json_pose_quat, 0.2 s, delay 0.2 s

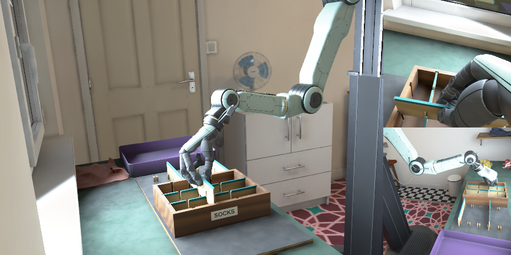R 708 176 122, -1 40 -91, 98 -18 -8, 0, tips 19 47 148, 30 63 150, 8 69 149, -14 51 67. Base. Camera 1030 1131 525, -29 -93 -23, -95 32 -7
{"arm": {"position": [0.708, 0.176, 0.122], "rotation": [0.162, -0.756, -0.621, -0.129], "gripper": 0.000, "thumb": [0.019, 0.047, 0.148], "index": [0.030, 0.063, 0.150], "middle": [0.008, 0.069, 0.149], "ring": [-0.014, 0.051, 0.067]}, "base": [0.000, 0.000, 0.000]}

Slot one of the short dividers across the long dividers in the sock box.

{"arm": {"position": [0.708, 0.175, 0.099], "rotation": [0.166, -0.756, -0.620, -0.130], "thumb": [0.023, 0.058, 0.144], "index": [0.028, 0.053, 0.146], "middle": [0.007, 0.064, 0.147], "ring": [-0.014, 0.050, 0.068]}}
